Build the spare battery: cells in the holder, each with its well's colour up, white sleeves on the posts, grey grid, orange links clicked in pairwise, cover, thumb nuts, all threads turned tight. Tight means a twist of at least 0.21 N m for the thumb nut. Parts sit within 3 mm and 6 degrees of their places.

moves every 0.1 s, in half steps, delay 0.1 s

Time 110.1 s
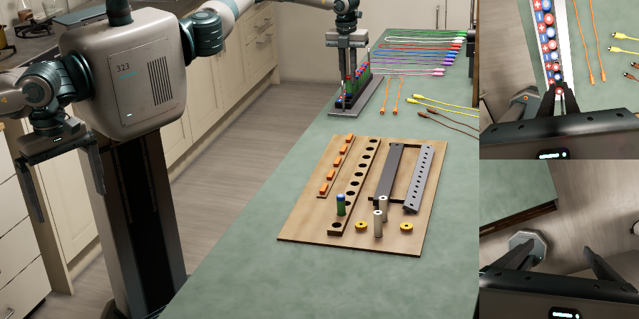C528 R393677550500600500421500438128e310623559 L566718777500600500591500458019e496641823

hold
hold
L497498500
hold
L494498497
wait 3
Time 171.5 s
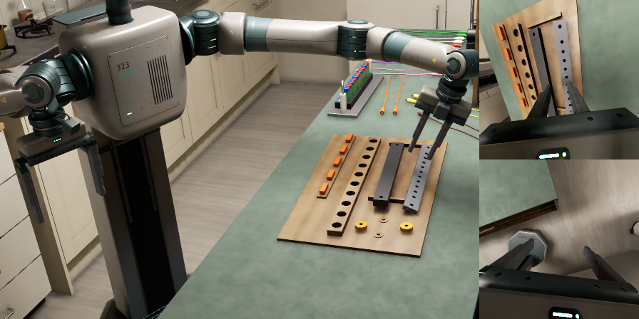C528 R393677549500600500421500438128e309623559 L594721645465593513586538467040e562657701

L504534496
hold
L500508503
L499502501
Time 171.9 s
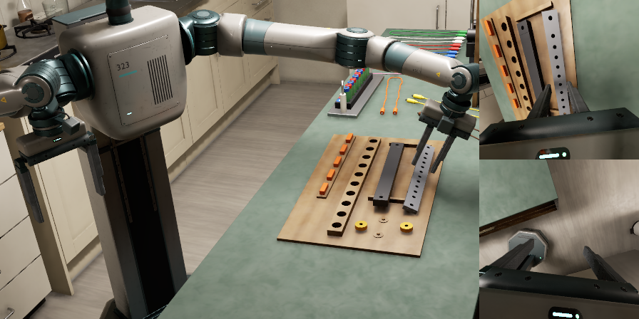C528 R393677549500600500421500438128e309623559 L596728642465593513587537467040e561660696

hold
L499500501
hold
hold
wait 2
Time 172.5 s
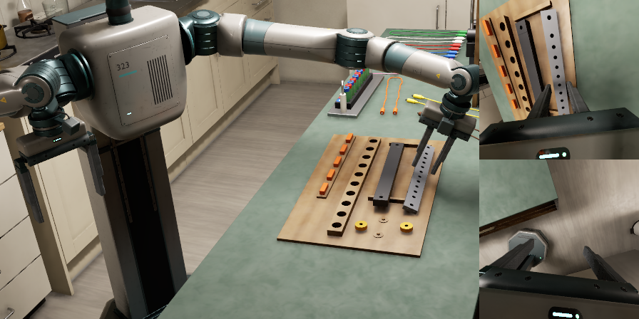C528 R393677549500600500421500438128e309623559 L596728642465593513587537467040e561660696

hold
L492514503
L486528503
L483538503
L485536505499500499500
L487526505
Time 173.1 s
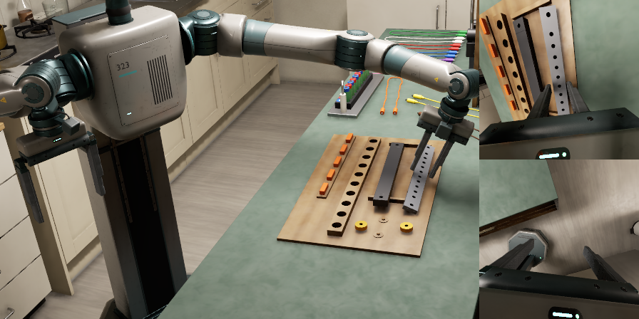C528 R393677549500600500421500438128e309623559 L594732642465593513587537467040e561662697

hold
hold
L497500503500500500460
hold
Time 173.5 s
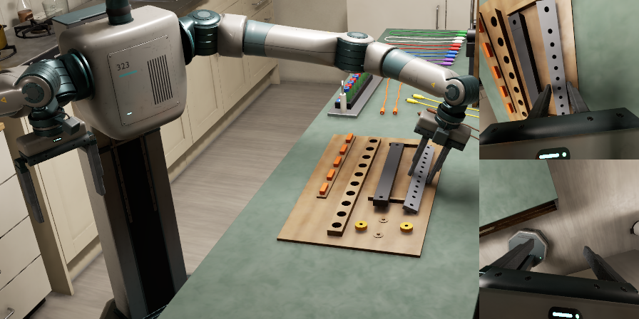C528 R393677549500600500421500438128e309623559 L593735642466593512587536467040e561664699

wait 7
L499500504
hold
hold
L499486504
L499470504
